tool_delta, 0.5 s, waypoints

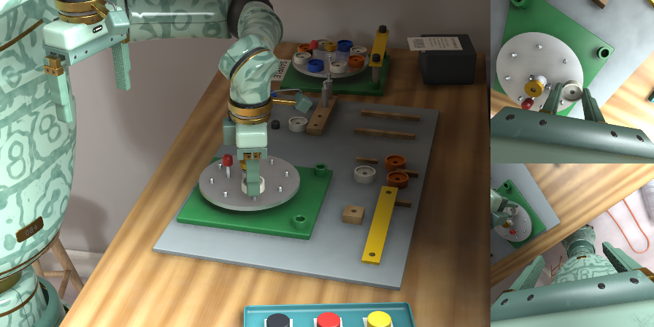R -233 500 1050, 0 100 0, -57 0 -82, 110. L -13 712 1151, 0 100 0, 1 0 -100, 37. Base. Camera 794, -2 51 86, 100 4 0

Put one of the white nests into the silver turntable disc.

R500500500 L501501512500500500491 B500500500
